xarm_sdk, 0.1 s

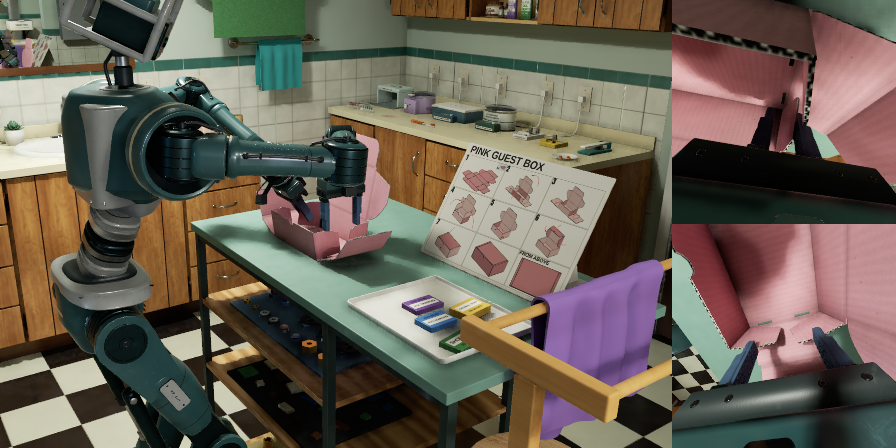R 499 -102 89, 1 0 -100, 100 -2 1, 77. L 531 113 45, 54 -5 -84, 7 100 -1, 26. Base. Camera -438 -1459 641, 53 78 -32, 83 -56 0
right.set_servo_cartesian([498.7, -102.2, 88.7, 179.3, 0.3, 88.7])
right.set_gripper_position(594)
left.set_servo_cartesian([530.5, 112.5, 44.7, -179.3, 32.6, 176.4])
left.set_gripper_position(204)
base.move(0.0, 0.0, 0.0)

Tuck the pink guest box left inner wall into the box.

right.set_servo_cartesian([497.0, -101.7, 82.7, 179.6, 0.2, 88.6])
right.set_gripper_position(597)
left.set_servo_cartesian([529.7, 113.1, 46.7, -179.3, 32.6, 176.4])
